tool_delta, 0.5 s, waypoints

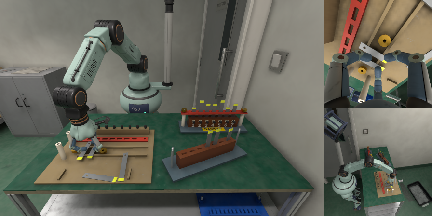R -298 445 479, 0 99 14, 1 14 -99, 31, tips 0 -23 133, 20 12 132, -20 12 133. Base. Camera 493, 0 47 88, 100 0 0

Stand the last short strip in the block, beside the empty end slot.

R497505527500501500500t500500500i500500500m500500500 B500500500
